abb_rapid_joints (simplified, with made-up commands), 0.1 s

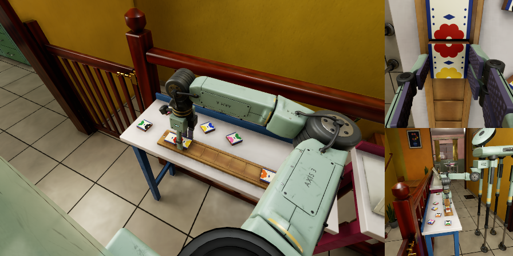R joints 18 91 -86 116 -87 93 3, 563 285 42, 0 0 -100, 100 9 0, 48. Torso joints 568. Base. Camera 223 41 571, 57 35 -74, 52 -85 0
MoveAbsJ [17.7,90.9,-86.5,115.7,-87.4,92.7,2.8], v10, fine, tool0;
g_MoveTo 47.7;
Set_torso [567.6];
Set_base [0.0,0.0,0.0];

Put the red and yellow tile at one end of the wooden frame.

MoveAbsJ [17.8,90.6,-87.0,115.9,-88.1,92.3,2.8], v40, fine, tool0;
g_MoveTo 41.9;
